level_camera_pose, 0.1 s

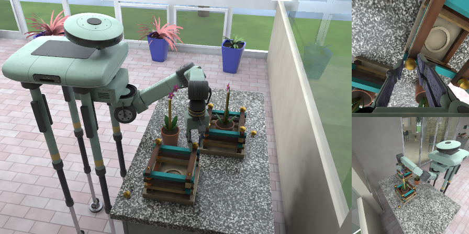R 78 805 922, 0 100 0, -98 0 -20, 31. Base. Camera 967, 0 59 81, 100 0 0
R519701480500600500402500480031 B500500500

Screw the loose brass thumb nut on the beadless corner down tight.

R519701480500600500423500436031
